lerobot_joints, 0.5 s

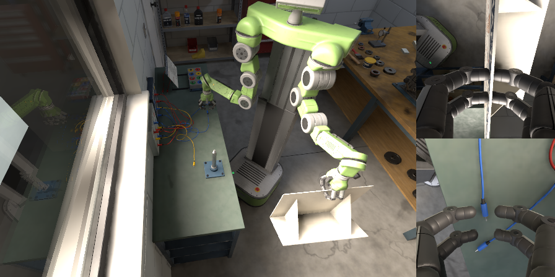R joints 81 -19 6 115 134 128 100, 118 -446 60, 0 0 -100, 67 -74 0, 23, tips 19 -19 130, 18 19 131, -18 19 131, -18 -19 131. L joints 46 -19 89 45 114 155 -66, 365 492 280, 0 1 -100, 70 72 1, 0, tips 18 13 129, 18 -2 128, -18 -2 129, -18 13 129. Torso joints 807. Base. Camera 1071 376 1250, -48 -41 -78, -64 77 -1
{"right_j1.pos": 81.5, "right_j2.pos": -18.6, "right_j3.pos": 6.4, "right_j4.pos": 114.5, "right_j5.pos": 134.1, "right_j6.pos": 128.2, "right_j7.pos": 100.2, "right_grip.pos": 18, "right_thumb_x.pos": 18.8, "right_thumb_y.pos": -19.2, "right_thumb_z.pos": 130.3, "right_index_x.pos": 18.4, "right_index_y.pos": 19.5, "right_index_z.pos": 131.0, "right_middle_x.pos": -18.4, "right_middle_y.pos": 19.2, "right_middle_z.pos": 130.7, "right_ring_x.pos": -18.4, "right_ring_y.pos": -19.0, "right_ring_z.pos": 130.5, "left_j1.pos": 45.9, "left_j2.pos": -18.6, "left_j3.pos": 89.0, "left_j4.pos": 45.4, "left_j5.pos": 113.9, "left_j6.pos": 154.9, "left_j7.pos": -66.3, "left_grip.pos": 0, "left_thumb_x.pos": 18.4, "left_thumb_y.pos": 12.6, "left_thumb_z.pos": 129.1, "left_index_x.pos": 18.4, "left_index_y.pos": -1.6, "left_index_z.pos": 128.4, "left_middle_x.pos": -18.4, "left_middle_y.pos": -1.8, "left_middle_z.pos": 128.5, "left_ring_x.pos": -18.4, "left_ring_y.pos": 12.9, "left_ring_z.pos": 129.4, "t1.pos": 807.1, "forward.pos": 0.0, "left.pos": 0.0, "turn_left.pos": 0.0}

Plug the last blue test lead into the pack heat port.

{"right_j1.pos": 79.4, "right_j2.pos": -17.9, "right_j3.pos": 0.9, "right_j4.pos": 108.7, "right_j5.pos": 143.7, "right_j6.pos": 112.0, "right_j7.pos": 104.7, "right_grip.pos": 18, "right_thumb_x.pos": 18.9, "right_thumb_y.pos": -19.9, "right_thumb_z.pos": 130.9, "right_index_x.pos": 18.4, "right_index_y.pos": 19.9, "right_index_z.pos": 131.5, "right_middle_x.pos": -18.4, "right_middle_y.pos": 19.6, "right_middle_z.pos": 130.7, "right_ring_x.pos": -18.4, "right_ring_y.pos": -19.0, "right_ring_z.pos": 130.5, "left_j1.pos": 45.9, "left_j2.pos": -18.8, "left_j3.pos": 89.1, "left_j4.pos": 45.7, "left_j5.pos": 114.0, "left_j6.pos": 154.8, "left_j7.pos": -66.2, "left_grip.pos": 0, "left_thumb_x.pos": 18.4, "left_thumb_y.pos": 2.6, "left_thumb_z.pos": 122.1, "left_index_x.pos": 18.4, "left_index_y.pos": 14.4, "left_index_z.pos": 114.6, "left_middle_x.pos": -18.4, "left_middle_y.pos": 15.2, "left_middle_z.pos": 114.6, "left_ring_x.pos": -18.4, "left_ring_y.pos": -5.1, "left_ring_z.pos": 116.5, "t1.pos": 807.2, "forward.pos": 0.0, "left.pos": 0.0, "turn_left.pos": 0.0}
